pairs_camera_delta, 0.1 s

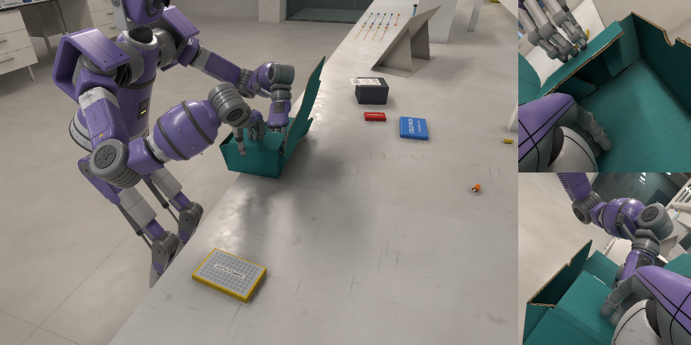R -32 -80 994, 9 74 67, 33 -65 68, 55, tips 15 12 125, 21 84 125, 4 80 125, -13 82 122. L 60 -91 1154, 12 85 52, 19 -53 83, 40, tips 15 -19 125, 21 -74 126, 4 -74 125, -12 -75 122. Base. Camera 1479, -2 -83 -55

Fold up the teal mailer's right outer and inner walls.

R: position x=+1 y=+10 z=+6 rotation rx=-1.2 ry=-0.5 rz=+0.7 grip=-2 thumb thumb_x=+0 thumb_y=+0 thumb_z=+0 index index_x=-1 index_y=-5 index_z=+0 middle middle_x=+0 middle_y=+1 middle_z=+1 ring ring_x=+0 ring_y=-1 ring_z=+0 | L: position x=+0 y=+10 z=+9 rotation rx=+0.4 ry=-0.3 rz=+0.6 grip=-2 thumb thumb_x=+4 thumb_y=-2 thumb_z=-1 index index_x=+0 index_y=+2 index_z=-1 middle middle_x=+0 middle_y=+0 middle_z=+0 ring ring_x=+0 ring_y=-1 ring_z=+0 | base forward=+0 left=+0 turn_left=+0.0
